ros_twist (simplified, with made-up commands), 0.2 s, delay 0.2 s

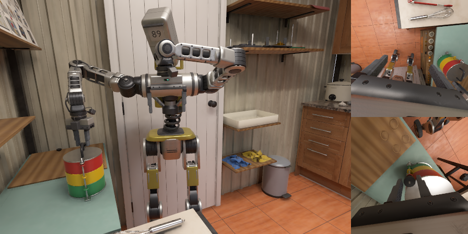R 216 -423 183, 0 0 -100, 19 98 0, 36. L 403 -31 364, 0 0 -100, 0 -100 0, 110. Base. Camera 1109 -59 503, -97 8 -23, 9 100 -3

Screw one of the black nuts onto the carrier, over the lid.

right_twist: {linear: {x: 0.000, y: 0.000, z: 0.000}, angular: {x: 0.00, y: 0.00, z: -0.47}}
right_gripper: {position: 0.024}
left_twist: {linear: {x: 0.000, y: 0.000, z: 0.000}, angular: {x: 0.00, y: 0.00, z: 0.00}}
left_gripper: {position: 0.110}
cmd_vel: {linear: {x: 0.000, y: 0.000}, angular: {z: 0.00}}
